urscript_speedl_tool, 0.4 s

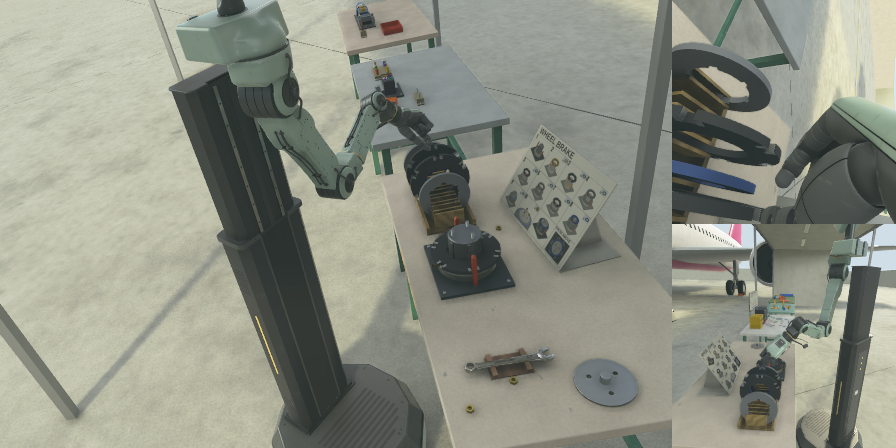R 154 892 1713, 56 77 -30, 39 8 92, 11, tips 19 35 149, 21 77 150, 8 53 89, -13 48 80. Base. Camera 1156, -11 56 82, 98 19 0

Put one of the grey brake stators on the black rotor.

speedl(in_tool([0.056, 0.207, -0.064, -0.52, -0.02, -0.48]), a=5)
rq_move(231)
set_thumb([0.000, 0.000, 0.000])
set_index([0.000, 0.000, 0.000])
set_middle([0.000, 0.000, 0.000])
set_ring([0.000, 0.000, 0.000])
set_base([0.000, 0.000, 0.000])
